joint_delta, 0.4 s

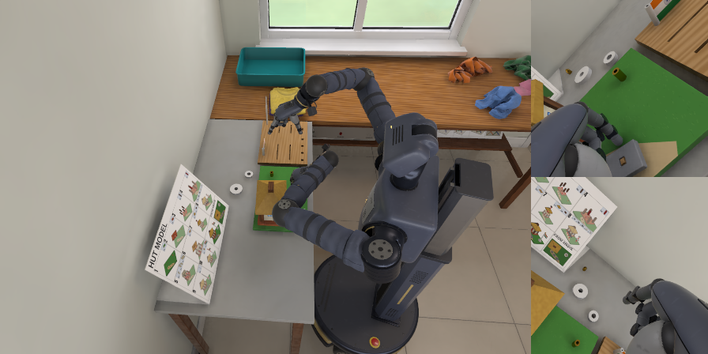R joints 112 57 -78 117 89 -84 44, 478 -192 313, 0 0 -100, 95 31 0, 71, tips 15 -12 123, 15 106 124, 6 43 74, -10 40 66, -21 39 60. L joints 78 -15 -97 93 46 -105 112, 399 -172 31, -1 5 -100, -99 -13 0, 27, tips 14 -18 124, 15 -76 126, 6 -44 66, -10 -41 58, -22 -41 53. Torso joints 573. Base. Camera 201 717 1187, 24 -59 -77, -94 -33 -4

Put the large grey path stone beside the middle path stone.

R500500500500500500500501t500500500i500500500m500500500l500500499 L505502507503504496497501t500501500i500497500m500500508r500501505l501501504 B500500500
